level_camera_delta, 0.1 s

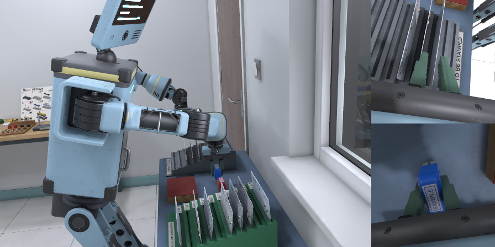R 83 633 1404, 0 100 1, -100 0 -7, 26. L -51 523 1702, 6 69 -72, -100 4 -5, 18. Base. Camera 681, -2 27 96, 100 8 0

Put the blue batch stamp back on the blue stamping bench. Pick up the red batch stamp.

R500509500500500500529 L494506513503500499500
